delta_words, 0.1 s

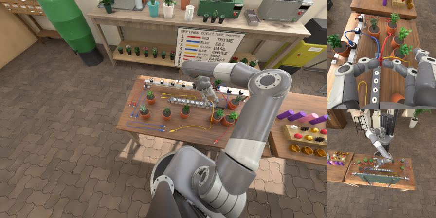R 356 645 502, 71 68 -16, -17 -7 -98, 6, tips 0 -18 158, 30 94 177, 0 11 161, -30 94 177. Base. Head 35 61. Camera 857, 0 87 49, 100 0 0

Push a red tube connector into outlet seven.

R left 20 down 31 away 8 tipnear 1 ccw 1 tipright 6 close 6t500508495i500499500m500488494r500499500 B500500500
